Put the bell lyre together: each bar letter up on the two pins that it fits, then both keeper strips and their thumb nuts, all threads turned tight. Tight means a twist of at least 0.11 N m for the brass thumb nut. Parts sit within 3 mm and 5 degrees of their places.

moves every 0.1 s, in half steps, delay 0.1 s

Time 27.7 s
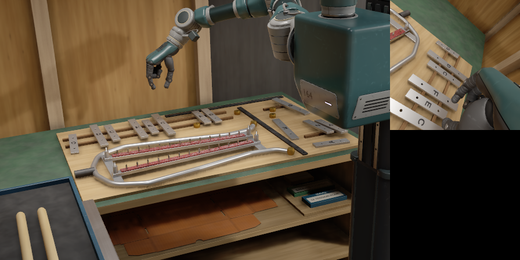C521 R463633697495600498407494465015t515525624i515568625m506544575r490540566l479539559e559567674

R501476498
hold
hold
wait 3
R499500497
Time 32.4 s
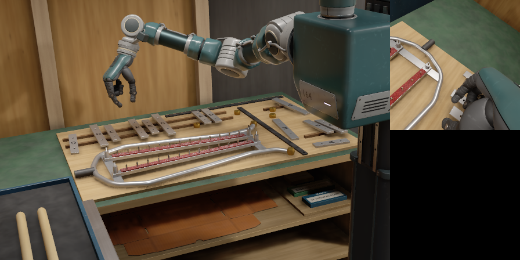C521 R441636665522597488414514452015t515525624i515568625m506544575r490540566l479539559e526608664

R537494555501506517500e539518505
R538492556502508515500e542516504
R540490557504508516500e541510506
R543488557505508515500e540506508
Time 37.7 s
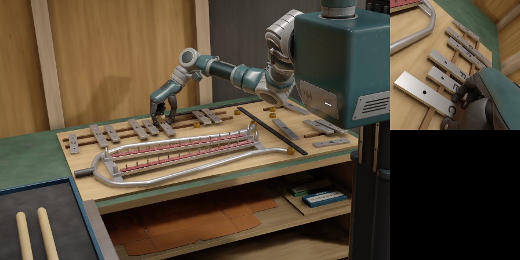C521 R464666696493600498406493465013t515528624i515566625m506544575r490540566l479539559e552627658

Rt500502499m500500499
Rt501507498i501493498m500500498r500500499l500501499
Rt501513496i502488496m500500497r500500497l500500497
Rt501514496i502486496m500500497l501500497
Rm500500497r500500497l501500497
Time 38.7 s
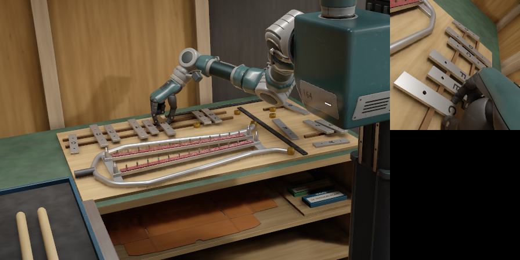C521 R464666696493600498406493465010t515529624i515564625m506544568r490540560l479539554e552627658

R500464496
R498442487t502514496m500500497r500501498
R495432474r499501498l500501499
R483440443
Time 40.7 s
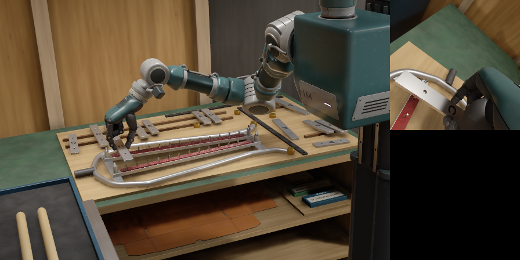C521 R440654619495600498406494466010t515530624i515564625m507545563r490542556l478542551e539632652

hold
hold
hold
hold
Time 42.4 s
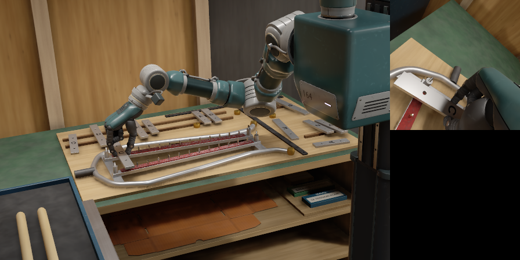C521 R440658618496600498406496467010t515530624i515564625m507545563r489543556l478542551e540634651

R503508499
R503508499
R503510499
R501508498
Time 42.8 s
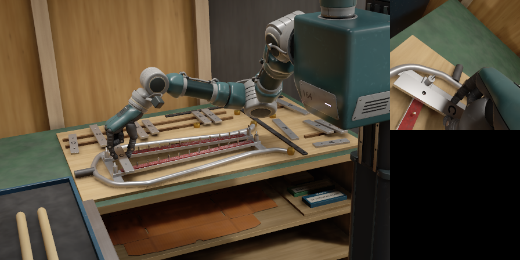C521 R440660618496600498406496467010t515530624i515564625m507545563r489543556l478542551e540634651

R501508498
R501508498
hold
hold
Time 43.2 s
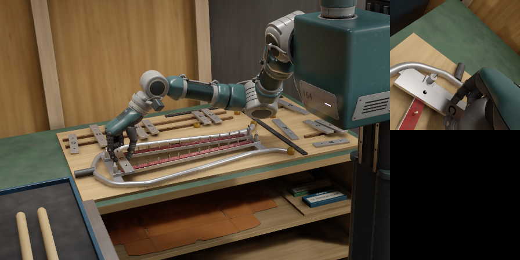C521 R440662618496600498406496467010t515529624i515564625m507545563r489543556l478542551e541635650

hold
R503498499t500507498i501493498
Rt500501500i500499500
Rt500499500i500501500
Rt500499500i500501500
Rt500498500i500502500
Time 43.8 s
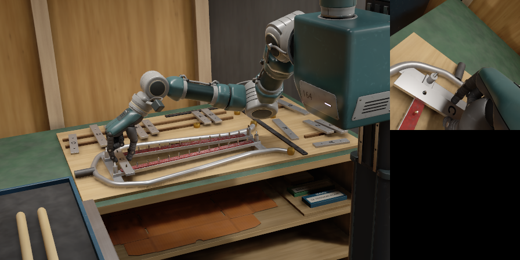C521 R440662618496600498406496467013t515528624i515566625m507545563r489543556l478542551e541635650

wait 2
Rt500499500m500499504r500499502l500499503
Rm500498507r500498506
Rm500499507r500499505l501498506
R503492499m500500503
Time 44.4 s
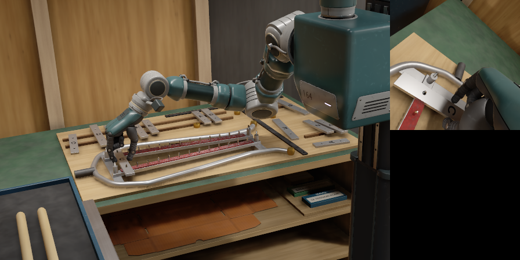C521 R440662618496600498406496467015t515526624i515568626m507543567r490541559l478541553e541635650

R503476499m500500502r500500502l500500503
R495462511m500500502r500500502l500500502
R484452537
R472460565m500500502r500500502
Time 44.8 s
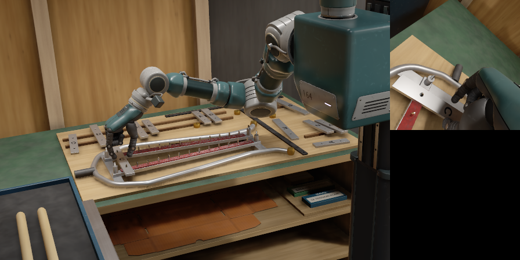C521 R440657620496600499406496467015t515526624i515568626m507543571r490541563l478540558e539632652

R462476589m500500502l501500501
R456492602
R455496608499498502500m499501502r500499501
R455498608
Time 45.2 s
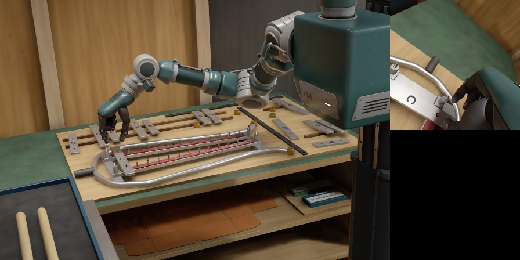C521 R433653635496600498406496467015t515526624i515568626m507543573r490541565l479539559e535627655

R453498607
R454498606502500501500r500500501
R456498607
R459504602
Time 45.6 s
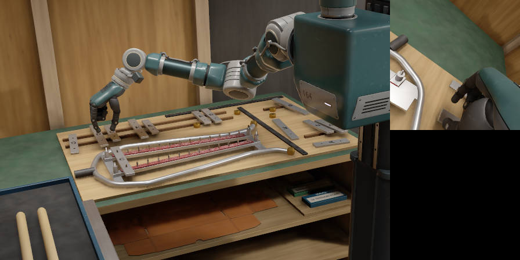C521 R423654657496600497406495465015t515526624i515568626m506543574r490540566l479539559e526620657

R464516590
R474528566502500501500
R487534537
R498530511
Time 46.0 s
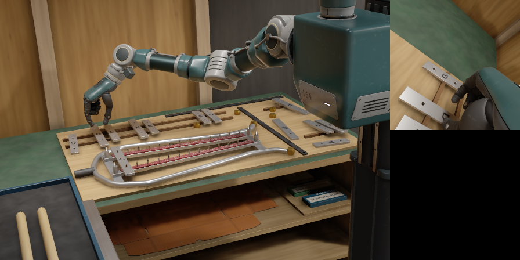C521 R415657676496600497406495465015t515526624i515568626m506544574r490540566l479539559e514613656

R504518500
R504504498
hold
hold
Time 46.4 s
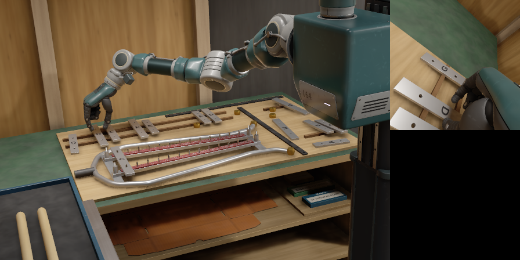C521 R414661677496600498406495465015t515526624i515568626m506544574r490540566l479539559e512613654

hold
hold
hold
R507496497
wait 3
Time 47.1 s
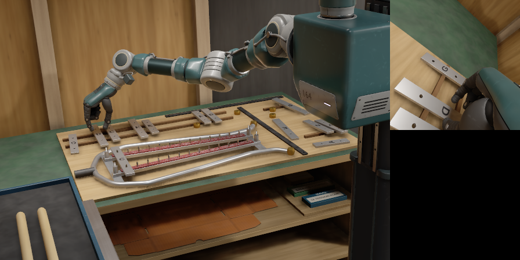C521 R414661677496600498406495465015t515526624i515568626m506544574r490540566l479539559e512613654

R503512495499500502500
R501524494
R501528494499500502500
R502518497
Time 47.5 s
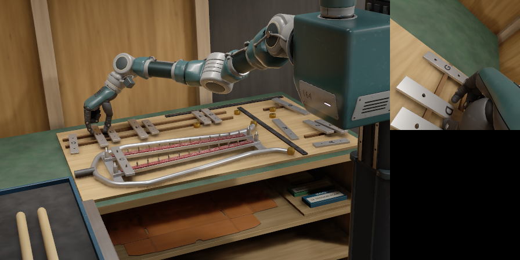C521 R414664677495600497406494465015t515526624i515568626m506544574r490540566l479539559e512614653

hold
hold
R505498499
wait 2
Rt501499500
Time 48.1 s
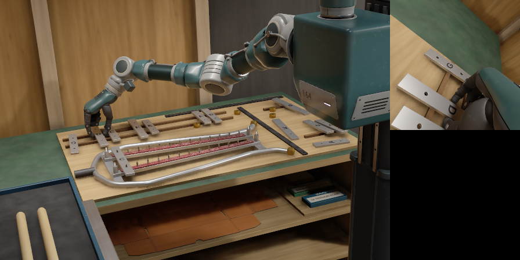C521 R414666677495600497406494465015t515526624i515568626m506544574r490540566l479539559e511615653

Rt500505500i500494500
hold
Ri500494500
Ri501495498
Rt501508498i501490497m500500498r500500498l500500499
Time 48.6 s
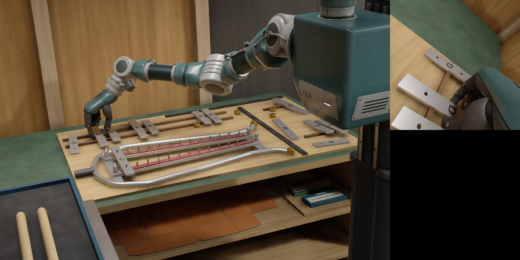C521 R414666677495600497406494465011t515528625i515565626m506544574r490540566l479539559e511615653

Rt501514496i502486495m500500497r500500497l500500497
Rt502515495i502486495
Rt502515496i503485496m500500497r500500497l501501497
Ri502485496m500500497r500500497
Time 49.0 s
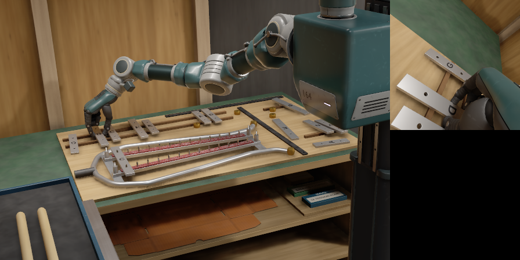C521 R414666677495600497406494465010t515529624i515563625m506544571r490540563l479540556e511615653

Rm500500497l501501498
Rt501515496m500500497r500500497l500500498
R504496498
R504484498m500500497r500501497l500500498
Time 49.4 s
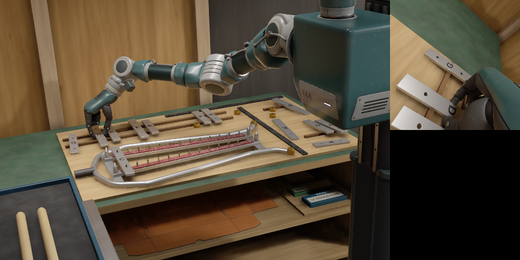C521 R414666677495600497406494465010t515529624i515563626m506544568r490540560l479540554e511615653

R505466496
R509444489m500500497r500501498l500501498
R515432479
R532440452499500502500m500501498r500501499
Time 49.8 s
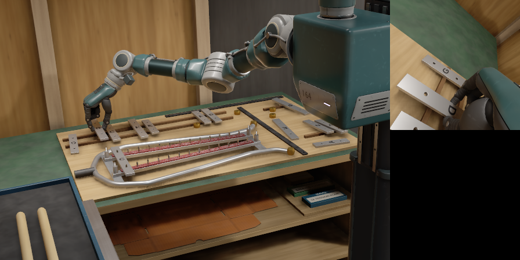C521 R414659676495600498406494465010t515529624i515563626m506544565r490541557l478541552e513614654

R548460426
R558482409498500503500
R560492405m500500499r500501499
R560500405498500503500
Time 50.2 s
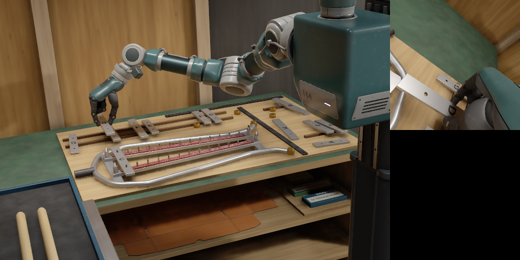C521 R423652661493600497406492466011t515529624i515563626m506545563r490542557l478541551e525619658

R558500404
R558500404496502502500
R558498404
R560500405496500502500
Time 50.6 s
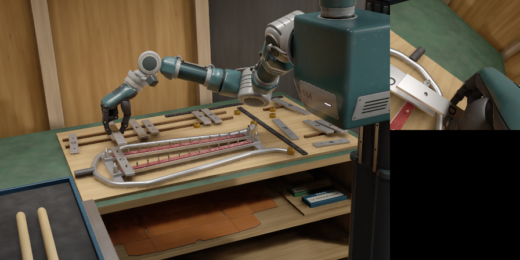C521 R435652642491599496406490467011t515529624i515563626m506545563r490543556l478541551e538627656

R557500406
R553510417499500502500
R543516430
R527526456
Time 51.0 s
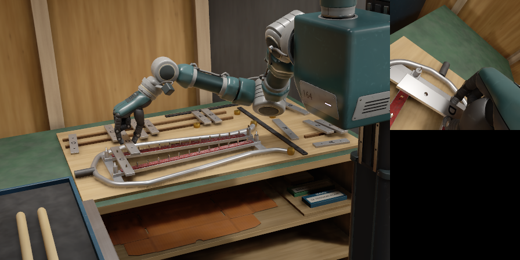C521 R446654623489599496406488467011t515529624i515563626m506545563r490543556l478541551e549635651

R514528478
R506522494
hold
hold
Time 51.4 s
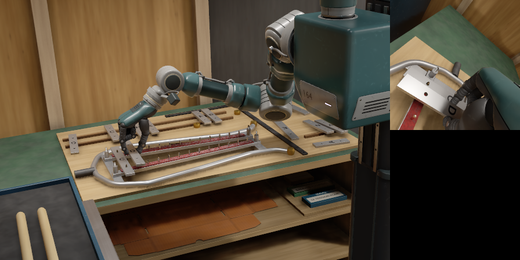C521 R448658621489599495406488467011t515529624i515563626m506545563r490543556l478541551e551637650

hold
hold
hold
R498498499
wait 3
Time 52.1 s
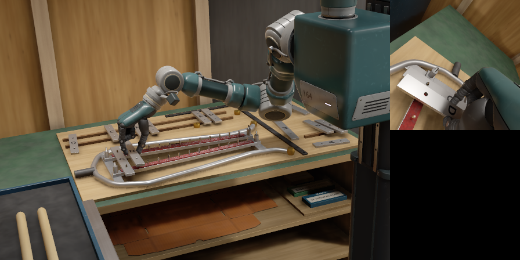C521 R447658621489599495406488467011t515529624i515563626m506545563r490543556l478541551e551637650

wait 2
R501500498499498502500
R501504498
R503506499
R503508499
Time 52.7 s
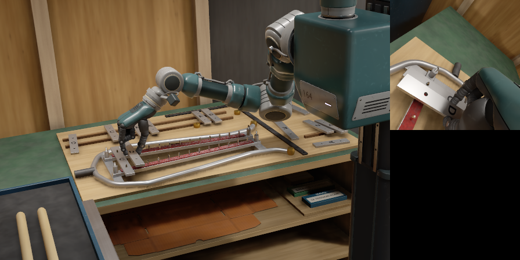C521 R447659621489599495407488466011t515529624i515563626m506545563r490543556l478541551e551637649

R501508498
R501508498
R501504498502500501500
R501502498
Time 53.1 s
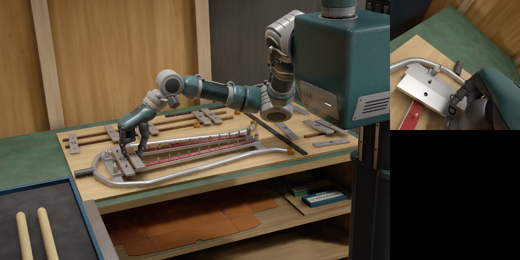C521 R447660621489599495407488466011t515529624i515563626m506545563r490543556l478541551e552637649

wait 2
Rt501508498i501493498
Rt500499500i500499500
Ri500501500
Rt500499500i500502500
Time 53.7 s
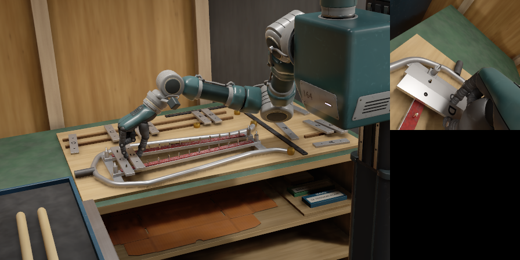C521 R447661621488599495407488466012t515527625i515564626m506545563r490543556l478541551e552637649

Rt500499500i500503500
Rt500498500i500503500
R503500499i500503500
hold
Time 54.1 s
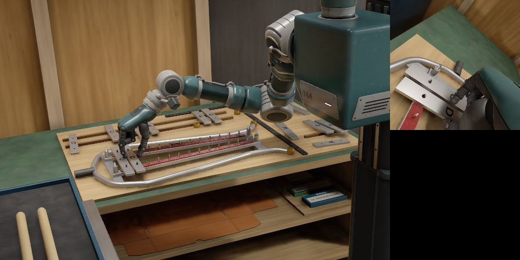C521 R447661621488599495407488466015t515526625i515566626m506545563r490543556l478541551e552637649

Ri500502500m500499503r500499502l500499501
hold
Rl500500501
Rm500500501r500500501l501500501
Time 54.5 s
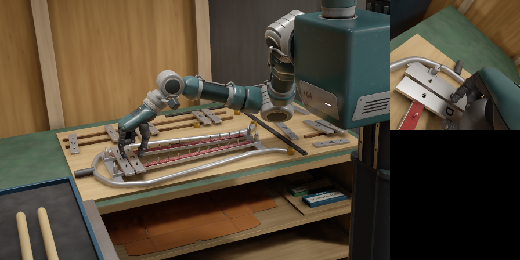C521 R447661621489599495407488466017t515525625i515569626m506544565r490542558l478541552e552637649

R501492498r500500501l501500501
R501478498
R500466512m500500502r500500502l500500502
R499460537i500499500m500500505l500500503
R500468566501500498500r500500502l500500503
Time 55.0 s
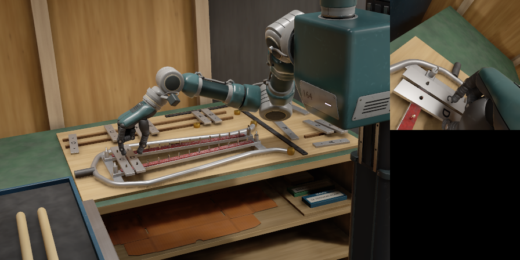C521 R447656622488599495407488466017t515524625i515569626m506544567r490542560l478541554e551635651

R497480590500500496500t501501500m500500505r500500502l500500503
R496492603m500499503
R496498606502498497500t500501500m500500502r500500502l500500502
R496500606502498497500m500500502r500500502
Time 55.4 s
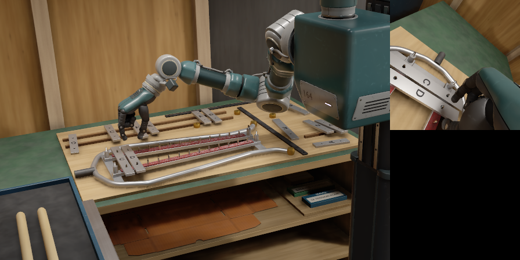C521 R446653638490599495407489466016t515525625i515569626m506543572r490542562l478540557e551631655

R496498606502500497500
R495498607502500497500r500500502l500499501
R496498606502500497500
R495500605502500497500r500499501
